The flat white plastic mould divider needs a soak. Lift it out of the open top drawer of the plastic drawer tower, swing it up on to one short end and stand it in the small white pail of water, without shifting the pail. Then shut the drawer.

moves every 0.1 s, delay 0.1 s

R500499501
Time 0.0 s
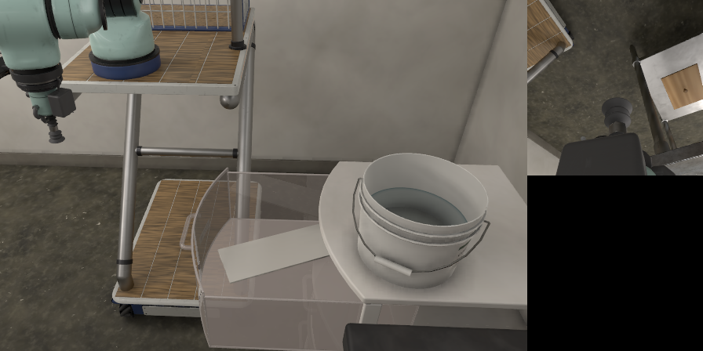C535 R414591400497600498474498404040e420467459

R504503502499501499500
R511510504498504497500
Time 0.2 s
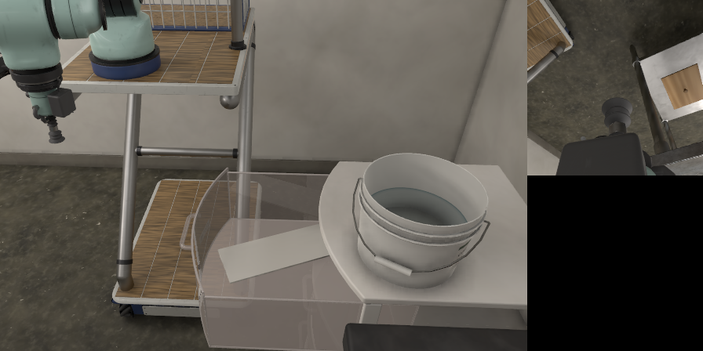C535 R414591400497600498474498404040e420467459

R519519506498506496500
R526525507498508494500
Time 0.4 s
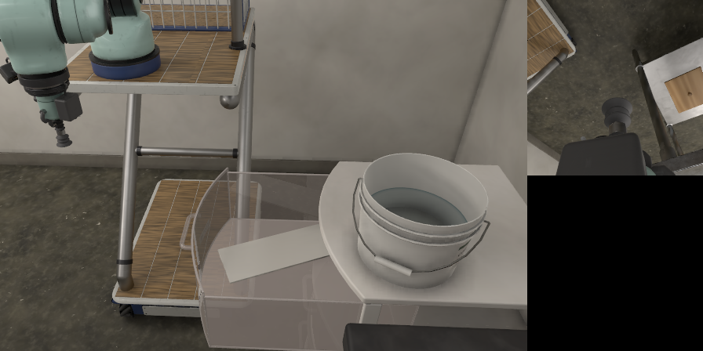C535 R417594401500600497470497405040e420468458

R532528508497510493500
R536530509497510493500
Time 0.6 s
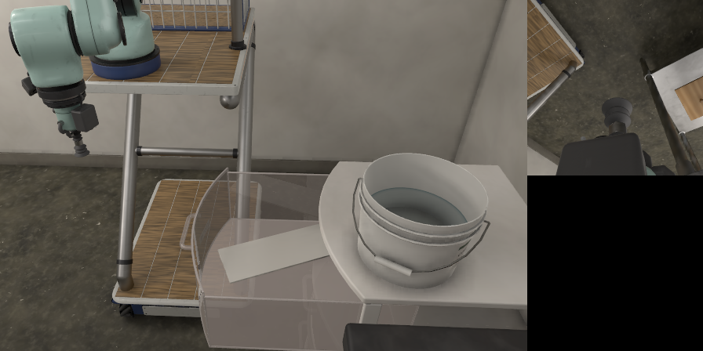C535 R424600402504600495463497407040e422470455

R539530509497510493500
R540529509497511493500
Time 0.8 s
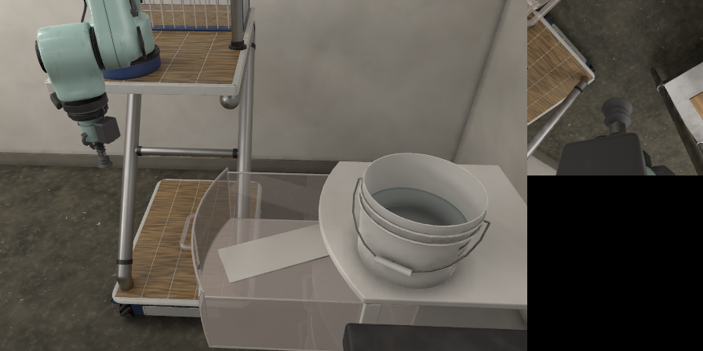C535 R432607404509599492456497410040e426473451

R541529510498511494500
R541528510499511494500
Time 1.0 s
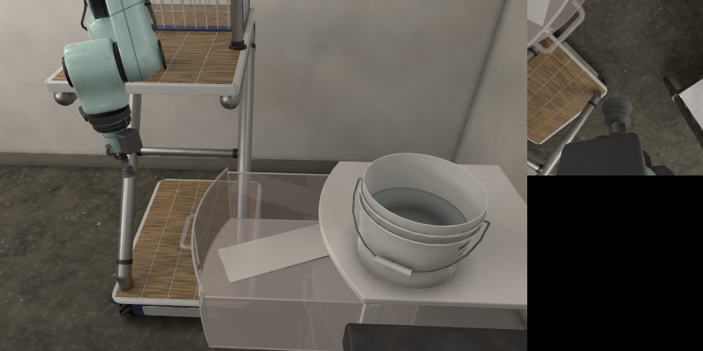C535 R441614405513599489448498414040e431477447

R541527510499510494500
R541527510499510495500
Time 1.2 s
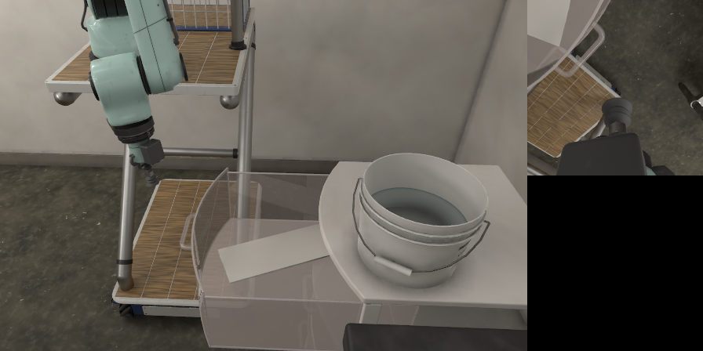C535 R450621408516598488441500419040e437482444

R541528510499510495500
R540529511500510496500
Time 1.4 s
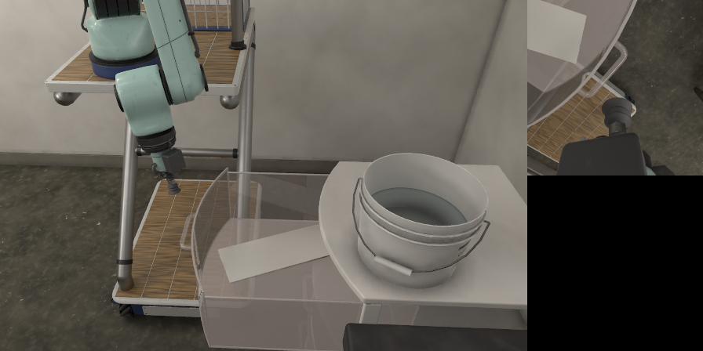C535 R459627410519597486435501424040e443487441

R540529511500510496500
R539530511500510497500
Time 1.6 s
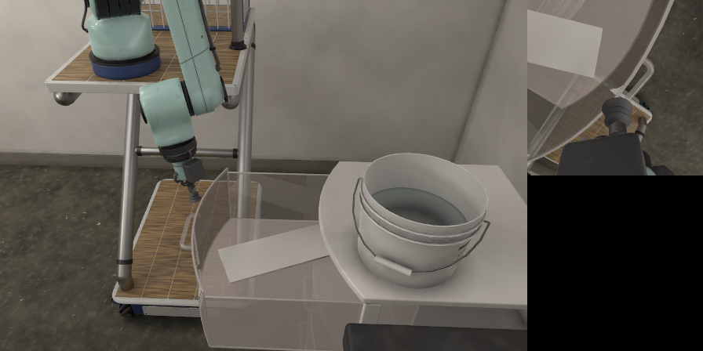C535 R468634412520597485430503429040e450493439

R537532512501510497500
R535533512501510497500
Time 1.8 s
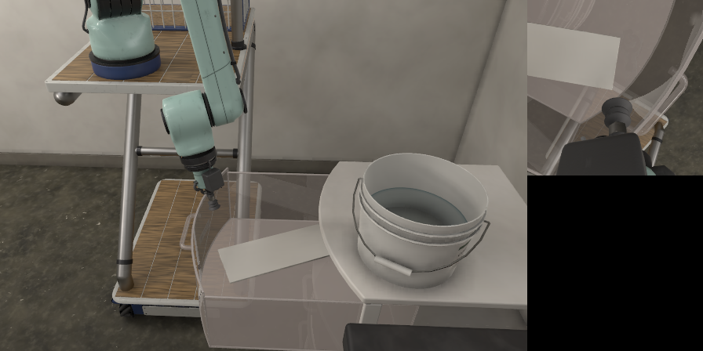C535 R477641414521596483424505435040e458500438

R533534512501510498500
R531536513502510499500
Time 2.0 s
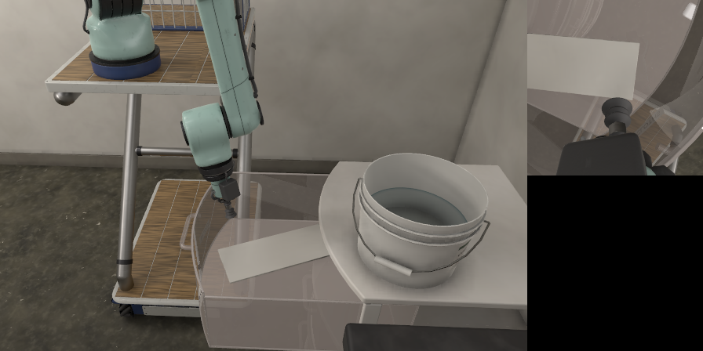C535 R484649416522596482420507441040e465507437

R527537513502510500500
R522535512501509500500
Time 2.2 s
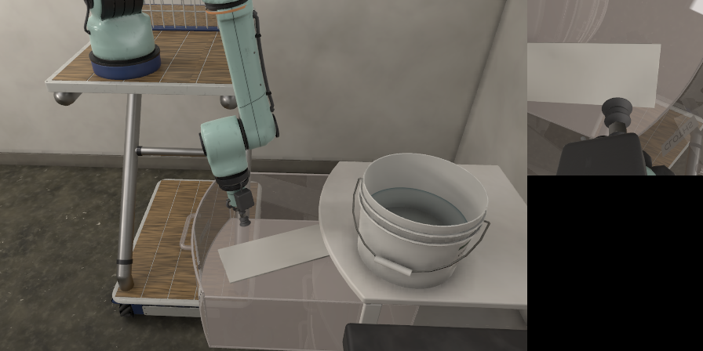C535 R491657419521596482415509448040e473515439

R516528510501507500500
R511521508501505500500
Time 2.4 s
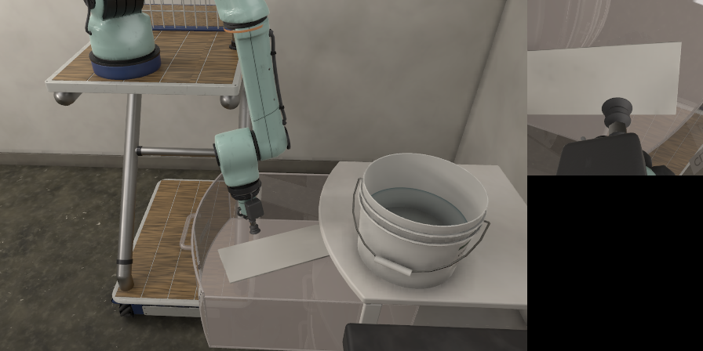C535 R496665422519596482412509453040e479523441

R506513505
R502504502500501500500
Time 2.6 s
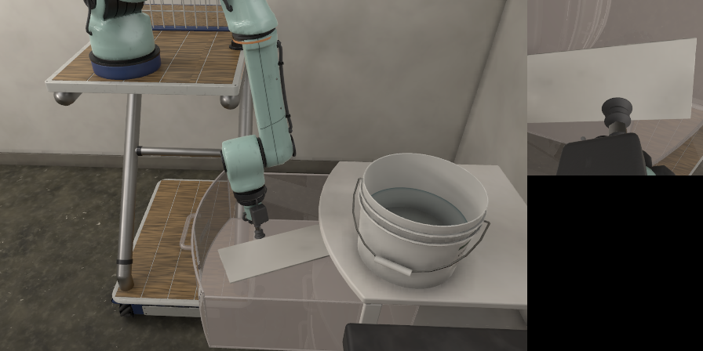C535 R498669423519597482411509456040e483528442

hold
hold
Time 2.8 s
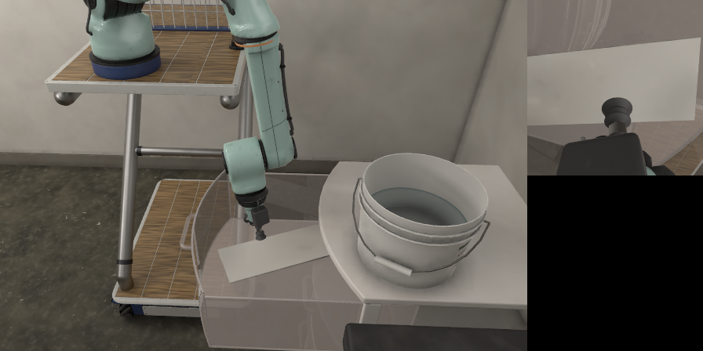C535 R498670423518597482410509457040e484530442

R499499501
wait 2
R499498501
hold
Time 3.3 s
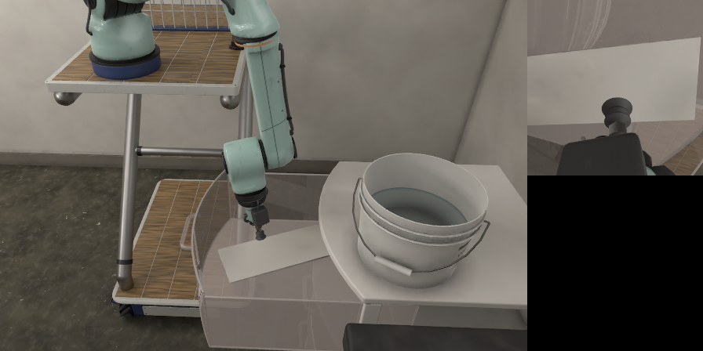C535 R498670423518597482410509457040e484530442

hold
R499501502
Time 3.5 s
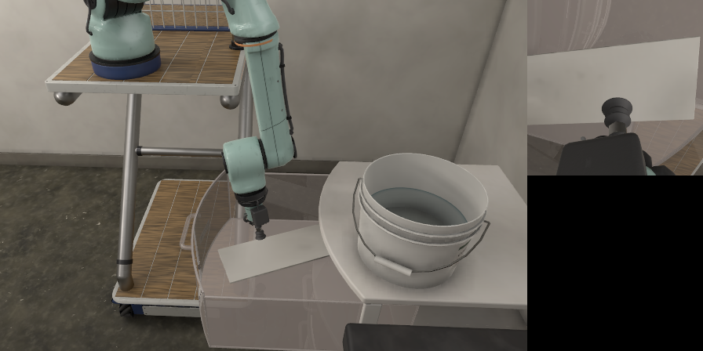C535 R498670423518597482410509457040e484529442

R499510503502500501500
R499521504504501502460
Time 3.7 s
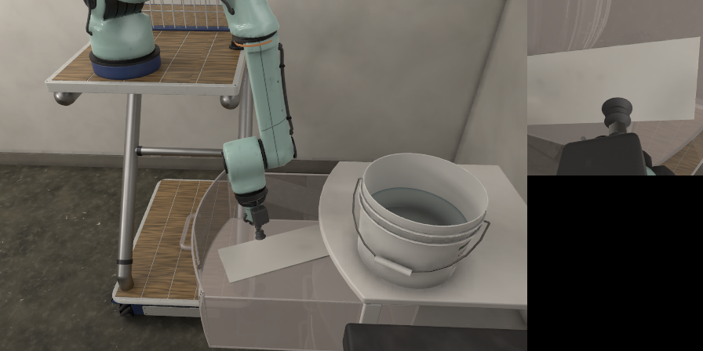C535 R498670423518597482410509457040e484530442

R499530506506501502500
R499535508507500503500
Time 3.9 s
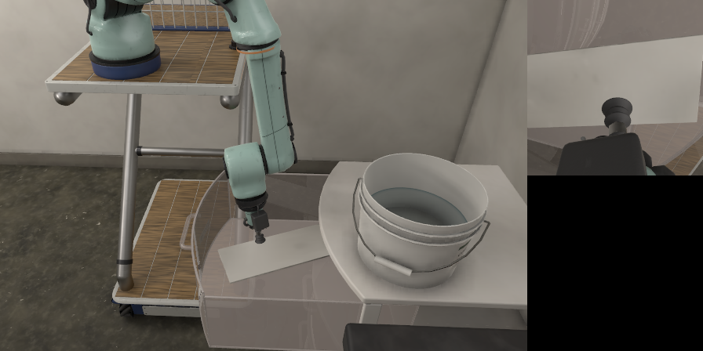C535 R498675424517597485410509458040e485534442

R499532506505500502500
R500525504503501501500
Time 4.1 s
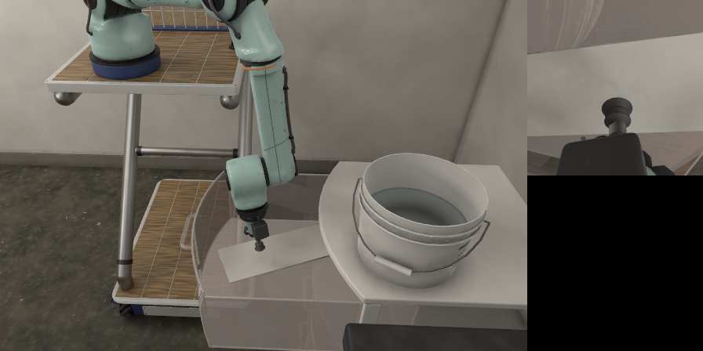C535 R497683426515598490410509458000e487542442

R500517503
R500510502
